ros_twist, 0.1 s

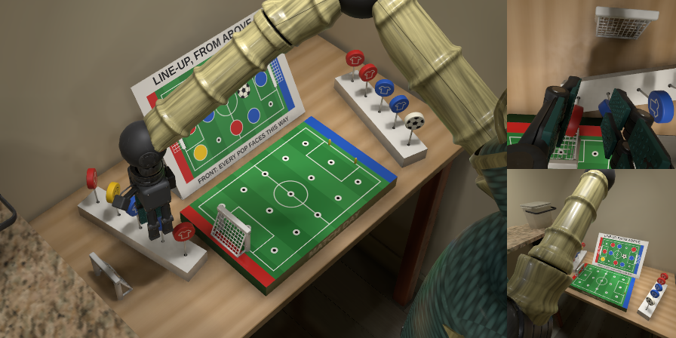R 748 47 177, -1 0 -100, 92 -38 -1, 36. Camera 10 685 1462, 39 -52 -76, -79 -61 0

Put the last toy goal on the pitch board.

twist: {linear: {x: 0.068, y: 0.107, z: -0.018}, angular: {x: -0.01, y: -0.04, z: -1.13}}
gripper: {position: 0.036}
